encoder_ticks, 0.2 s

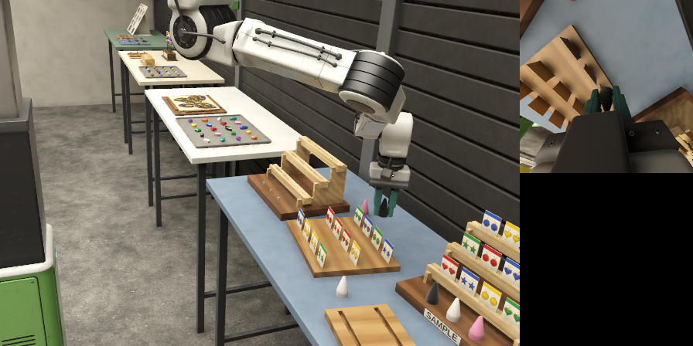R joints 56 85 -122 111 72 -63 1, 790 -86 104, 0 -1 -100, 86 -50 0, 25. Torso joints 592. Base. Camera 50 -1043 671, 35 86 -38, 93 -36 5
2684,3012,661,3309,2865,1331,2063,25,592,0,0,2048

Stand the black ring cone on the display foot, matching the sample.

2682,3007,654,3405,2817,1302,2167,0,590,0,0,2048
